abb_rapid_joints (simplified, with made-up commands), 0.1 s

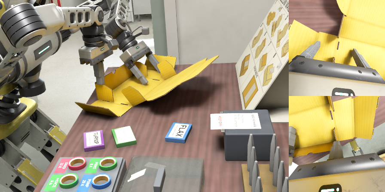R joints 129 24 -106 116 -56 77 -82, 316 -46 894, -1 0 -100, -26 -97 0, 0. L joints 114 52 -112 134 60 -64 76, 435 136 838, 61 -17 -77, -27 -96 0, 102. Torso joints 228. Base. Camera 793 -1135 1377, -27 86 -42, 96 25 -9
T_ROB_R: MoveAbsJ [129.3,23.9,-105.7,116.1,-56.1,77.4,-81.6], v10, fine, tool0;
T_ROB_R: g_MoveTo 0.0;
T_ROB_L: MoveAbsJ [114.2,51.7,-112.2,134.1,59.9,-63.7,76.3], v10, fine, tool0;
T_ROB_L: g_MoveTo 102.0;
Set_torso [228.0];
Set_base [0.0,0.0,0.0];

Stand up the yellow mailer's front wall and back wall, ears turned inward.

T_ROB_R: MoveAbsJ [130.2,23.8,-106.8,111.4,-56.2,79.5,-85.5], v200, fine, tool0;
T_ROB_R: g_MoveTo 0.6;
T_ROB_L: MoveAbsJ [112.4,51.2,-113.8,134.1,56.9,-63.3,77.0], v150, fine, tool0;
Set_torso [226.4];
